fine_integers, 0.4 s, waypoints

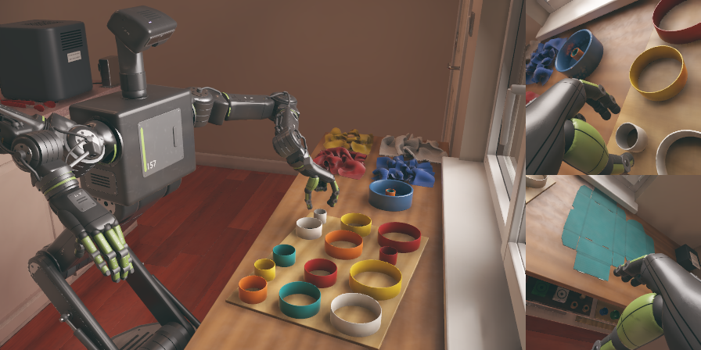R 300 -411 236, 0 0 -100, 100 0 0, 96, tips 15 -12 123, 21 106 124, 4 106 125, -13 107 122, -28 104 102. L 405 320 68, 0 -1 -100, -64 -77 1, 52, tips 15 -13 124, 24 -80 125, 6 -80 125, -10 -41 66, -21 -38 59. Base. Camera 949 -957 728, -46 80 -38, 87 50 -1
29965,-41130,23592,-22209,-22206,-12,9600,1494,-1202,12307,2112,10563,12425,395,10632,12533,-1255,10667,12163,-2815,10435,10224,40543,32007,6763,29494,-10577,74,5232,1497,-1310,12444,2403,-8038,12514,643,-8046,12506,-973,-4061,6568,-2099,-3849,5902,0,0,0

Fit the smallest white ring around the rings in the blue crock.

29976,-41143,23577,-22205,-22206,-4,9600,1492,-1200,12307,2113,10562,12425,393,10631,12533,-1256,10665,12164,-2816,10434,10224,40675,31891,3580,29487,-10580,46,5259,1503,-1255,12429,2398,-8093,12517,640,-8052,12502,-975,-4061,6571,-2074,-3853,5914,-6,2,-1
